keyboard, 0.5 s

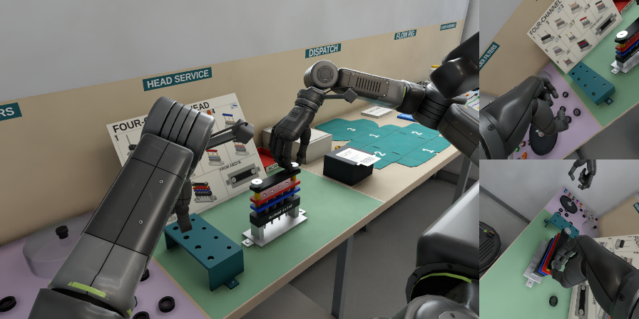R 119 377 766, 0 100 0, -77 0 -63, 17, tips 16 30 123, 21 64 124, 5 62 124, -12 60 121, -28 63 109. L -119 336 478, 0 100 0, 51 0 -86, 16, tips 17 -25 106, 17 -69 107, 6 -43 74, -10 -41 66, -22 -39 60. Base. Camera 1390, -2 43 90, 100 4 0

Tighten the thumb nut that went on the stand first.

R> d2 w1 e27 x16 thumb 2 1 -1 middle 0 -1 -1 L> s1
